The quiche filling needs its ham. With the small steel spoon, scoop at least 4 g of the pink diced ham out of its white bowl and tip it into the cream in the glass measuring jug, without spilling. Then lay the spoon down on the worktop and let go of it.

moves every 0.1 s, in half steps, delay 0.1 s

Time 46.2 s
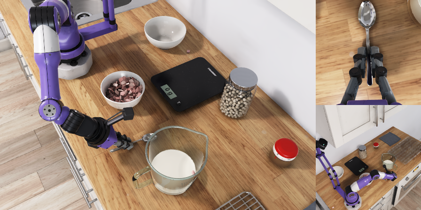C550 R488686370555580524536503407006

R500500500
R498500501500500500518
hold
R500500500
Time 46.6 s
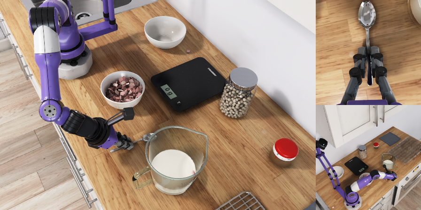C550 R488686370554580525537503407006

hold
hold
hold
R500498500
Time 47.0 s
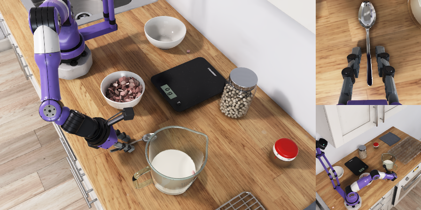C550 R488686370554580525537503407024

R497488499
R495472497500502500500
R492448496499504498500
R490428495497502499515
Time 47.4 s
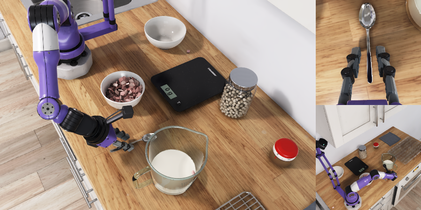C550 R488683370555580524537503407024

R486420494496502499500
R486422494496502499500
R489440497496500499500
R494464500
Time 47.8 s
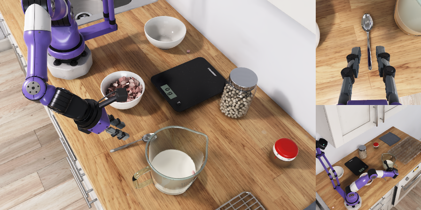C550 R484665368556581520535500406024

R498484501
R500496500
hold
R500500500
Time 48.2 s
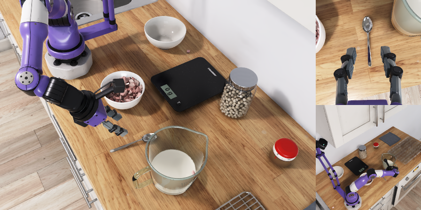C550 R484661368556581520535499406039

hold
hold
hold
hold
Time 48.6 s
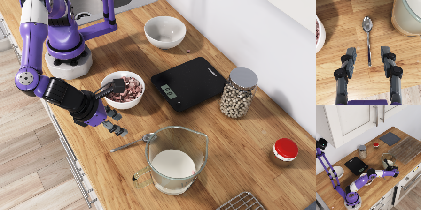C550 R484661368556581520535499406039

hold
hold
hold
hold
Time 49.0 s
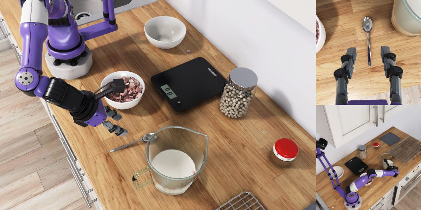C550 R484661368556581520535499406039

hold
hold
hold
hold
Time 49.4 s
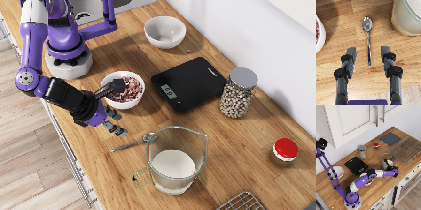C550 R484661368556581520535499406039

hold
hold
hold
hold
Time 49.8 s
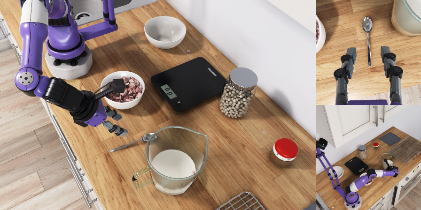C550 R484661368556581520535499406039

done
